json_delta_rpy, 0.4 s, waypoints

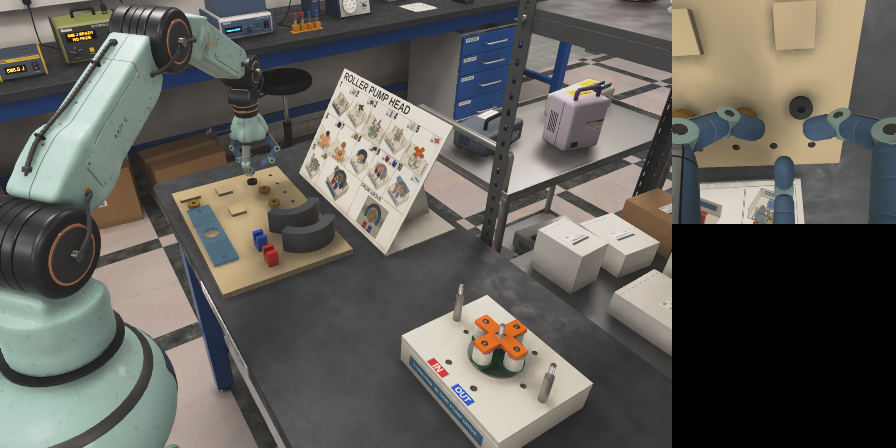R 551 308 64, 0 0 -100, 78 63 -1, 36, tips 0 -26 132, 22 13 133, -23 13 132. Base. Camera -112 -650 691, 58 58 -58, 70 -72 -3

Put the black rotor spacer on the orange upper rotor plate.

{"arm": {"position": {"x": 3.0, "y": 18.1, "z": -26.5}, "rotation": {"roll": 0.1, "pitch": -0.1, "yaw": -0.4}, "thumb": {"thumb_x": 0.0, "thumb_y": 0.0, "thumb_z": -0.2}, "index": {"index_x": -0.1, "index_y": 0.0, "index_z": 0.1}, "middle": {"middle_x": 0.6, "middle_y": 0.3, "middle_z": 0.1}}, "base": {"forward": -0.2, "left": -0.1, "turn_left": 0.0}}
